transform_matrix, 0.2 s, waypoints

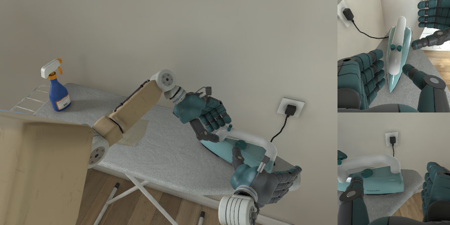R 557 -365 985, 90 -24 -36, -28 -96 -5, 156, tips 0 -96 181, 43 93 184, 14 93 184, -14 93 184, -43 93 184. L 661 -188 987, 2 -77 -64, -100 -4 1, 47, tips 0 36 180, 43 -37 184, 14 -37 184, -14 -37 184, -43 -37 184. Camera -21 -228 1702, 69 22 -69, 33 -94 2
right matrix: 0.338 -0.280 0.899 0.557 -0.145 -0.959 -0.244 -0.365 0.930 -0.048 -0.364 0.985; gripper: 0.156; thumb: 0.000 -0.096 0.181; index: 0.043 0.093 0.184; middle: 0.014 0.093 0.184; ring: -0.014 0.093 0.184; little: -0.043 0.093 0.184
left matrix: 0.031 -0.999 0.023 0.661 -0.637 -0.037 -0.770 -0.188 0.770 0.009 -0.637 0.987; gripper: 0.047; thumb: 0.000 0.036 0.180; index: 0.043 -0.037 0.184; middle: 0.014 -0.037 0.184; ring: -0.014 -0.037 0.184; little: -0.043 -0.037 0.184

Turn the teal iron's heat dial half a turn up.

right matrix: 0.339 -0.280 0.898 0.558 -0.145 -0.959 -0.244 -0.365 0.930 -0.048 -0.366 0.985
left matrix: 0.033 -0.999 0.027 0.662 -0.637 -0.042 -0.769 -0.187 0.770 0.008 -0.638 0.985; gripper: 0.049; thumb: 0.000 0.039 0.180; index: 0.043 -0.035 0.183; middle: 0.014 -0.035 0.183; ring: -0.014 -0.035 0.183; little: -0.043 -0.035 0.183
